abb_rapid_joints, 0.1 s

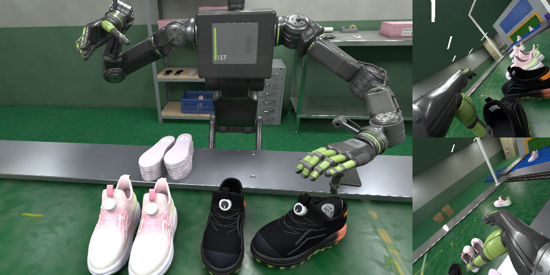R joints -2 62 47 144 -118 83 -71, 395 -345 394, 72 56 -41, 60 -80 -5, 96, tips 15 -12 123, 21 106 124, 4 106 125, -13 107 122, -28 104 102. L joints 53 44 -54 67 134 -38 -77, 641 202 135, 40 -49 -78, -48 61 -63, 96, tips 15 35 108, 21 -129 108, 4 -129 109, -13 -129 106, -30 -123 86. Torso joints 397. Camera 1147 40 513, -88 -13 -46, -13 99 -3
T_ROB_R: MoveAbsJ [-1.5,61.5,46.8,143.7,-118.4,83.3,-71.4], vmax, fine, tool0;
T_ROB_R: g_MoveTo 96.0;
T_ROB_R: Set_thumb [14.9,-12.0,123.1];
T_ROB_R: Set_index [21.1,105.6,124.2];
T_ROB_R: Set_middle [3.9,106.3,125.3];
T_ROB_R: Set_ring [-12.5,106.7,121.6];
T_ROB_R: Set_little [-28.2,104.3,102.2];
T_ROB_L: MoveAbsJ [52.9,44.2,-53.9,66.9,133.8,-37.7,-76.6], vmax, fine, tool0;
T_ROB_L: g_MoveTo 96.0;
T_ROB_L: Set_thumb [15.3,34.7,108.3];
T_ROB_L: Set_index [21.4,-128.9,108.3];
T_ROB_L: Set_middle [4.2,-129.0,109.2];
T_ROB_L: Set_ring [-12.6,-129.4,106.0];
T_ROB_L: Set_little [-30.2,-123.2,85.7];
Set_torso [396.6];

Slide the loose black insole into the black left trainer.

T_ROB_L: MoveAbsJ [52.8,43.7,-53.7,66.9,133.5,-36.8,-76.7], vmax, fine, tool0;
T_ROB_L: Set_thumb [15.0,36.7,106.2];
T_ROB_L: Set_index [21.3,-130.2,107.3];
T_ROB_L: Set_middle [4.5,-130.0,108.3];
T_ROB_L: Set_ring [-12.5,-131.2,104.3];
T_ROB_L: Set_little [-31.0,-125.6,83.7];
